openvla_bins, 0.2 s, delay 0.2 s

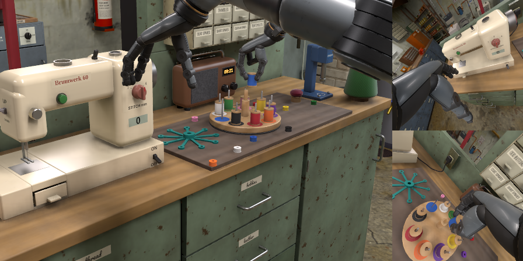R 169 -168 1574, 0 94 34, -88 -16 45, 19, tips 17 28 123, 25 61 123, 6 66 125, -14 43 57. L -64 -99 989, -2 94 34, 95 12 -29, 96, tips 17 13 122, 29 -106 123, 6 -107 125, -18 -107 121. Camera 538, 1 -94 -34

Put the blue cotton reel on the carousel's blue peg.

102 141 121 128 114 124 11 128 128 128 128 128 128 128 128 128 128 128 128 128 128 128 128 128 128 255 128 128 128 128 128 128 128 128 128 128 128 128
